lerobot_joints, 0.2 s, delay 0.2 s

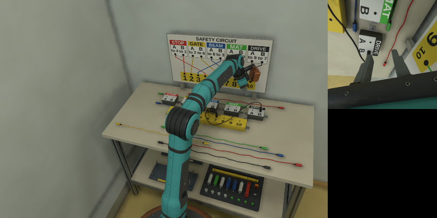R joints 11 14 84 -16 71 57, 816 -199 161, 14 -29 -95, 89 45 0, 40. Base. Camera -440 -353 1150, 66 38 -66, 39 -91 -14
{"j1.pos": 10.5, "j2.pos": 13.5, "j3.pos": 84.4, "j4.pos": -15.9, "j5.pos": 71.1, "j6.pos": 56.7, "grip.pos": 36, "forward.pos": 0.0, "left.pos": 0.0, "turn_left.pos": 0.0}

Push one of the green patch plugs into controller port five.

{"j1.pos": 6.0, "j2.pos": 9.0, "j3.pos": 101.5, "j4.pos": -34.0, "j5.pos": 44.2, "j6.pos": 59.5, "grip.pos": 36, "forward.pos": 0.2, "left.pos": 0.0, "turn_left.pos": 0.0}
